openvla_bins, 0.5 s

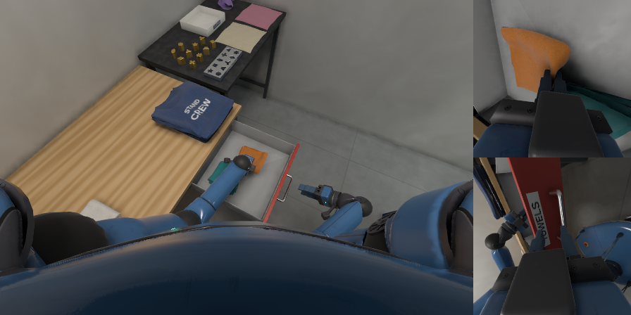R 304 148 836, -70 -16 70, 49 61 62, 34. L 62 45 965, 18 8 98, -41 91 0, 10. Base. Head 0 63. Camera 1572, 0 -46 -89

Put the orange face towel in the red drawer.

128 128 128 128 128 128 92 128 130 128 131 130 127 2 128 128 128 128 128
